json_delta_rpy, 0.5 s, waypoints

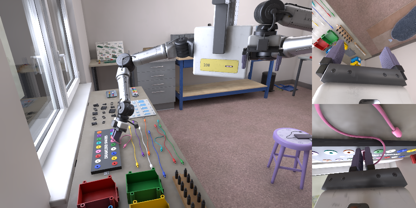R 489 -465 38, 44 -21 -87, 45 89 1, 10. L 431 220 482, 0 0 -100, 0 100 0, 94. Base. Camera 1225 250 634, -80 -47 -37, -49 87 -4

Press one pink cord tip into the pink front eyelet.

{"right": {"position": {"x": -0.4, "y": -0.7, "z": 2.2}, "rotation": {"roll": 0.3, "pitch": 1.8, "yaw": -0.4}, "grip": 0.27}, "left": {"position": {"x": -1.8, "y": 0.6, "z": -0.2}, "rotation": {"roll": 0.0, "pitch": 0.1, "yaw": 0.0}}, "base": {"forward": -0.1, "left": -0.1, "turn_left": 0.0}}
